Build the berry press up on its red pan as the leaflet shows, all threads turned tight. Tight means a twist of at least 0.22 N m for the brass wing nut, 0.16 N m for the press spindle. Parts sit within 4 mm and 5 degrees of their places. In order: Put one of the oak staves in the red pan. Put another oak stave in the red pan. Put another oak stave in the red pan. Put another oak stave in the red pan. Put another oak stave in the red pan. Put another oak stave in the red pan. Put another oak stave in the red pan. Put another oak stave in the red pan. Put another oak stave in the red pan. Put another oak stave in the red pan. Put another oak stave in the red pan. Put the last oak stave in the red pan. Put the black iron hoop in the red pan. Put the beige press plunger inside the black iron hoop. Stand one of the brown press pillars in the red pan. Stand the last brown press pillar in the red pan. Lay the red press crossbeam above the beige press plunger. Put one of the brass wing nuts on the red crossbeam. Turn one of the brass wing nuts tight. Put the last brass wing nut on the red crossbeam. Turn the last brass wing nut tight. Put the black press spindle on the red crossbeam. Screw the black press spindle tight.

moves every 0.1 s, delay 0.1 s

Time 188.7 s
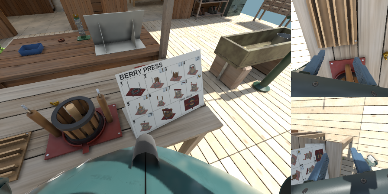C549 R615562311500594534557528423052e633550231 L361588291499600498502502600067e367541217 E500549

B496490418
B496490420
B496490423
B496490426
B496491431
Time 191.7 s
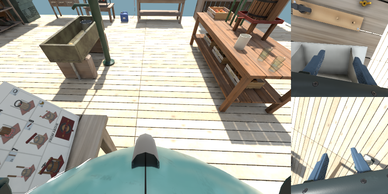C549 R615562311500594534557528423052e633550231 L361588291499600498502502600067e367541217 E500549

hold
hold
hold
hold
L498501500500496500500
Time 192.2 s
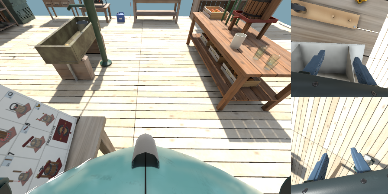C548 R615562311501594534557528423052e633550231 L361588291499600499502501600067e367542217 E500549

L496502500499490500500
L492504500498481500500
L489505501498474500500
L487506501498469500500
L487506500498466499500
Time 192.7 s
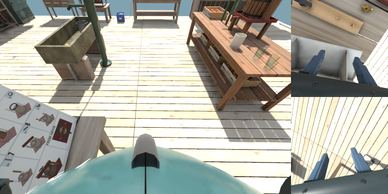C549 R615562311501594534557528423052e633550231 L358589291499600497477503597067e367541218 E500549

L486506500498466499500
L486506501498466500500e499502507
L486506501498466500500
L486506501498466500500
L486507500497466500500
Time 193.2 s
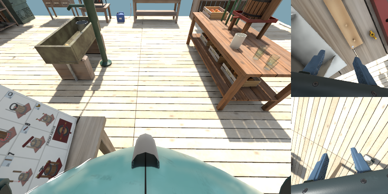C549 R615562311501594534557528423052e633550231 L351593292503600494424506565067e366541221 E500549

L487507501497466500500
L487506502498466500500
L486506501498466500500
L486506501498466500500
L487507501498466500500
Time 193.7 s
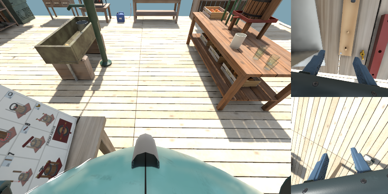C548 R615563311501594534557528423052e633550231 L344596292507599492401507508067e365539225 E500549

L487507501498466499500e500503507
L486506502499466499500
L486505503499466499500
L486506502499466499500
L486507502499466499500
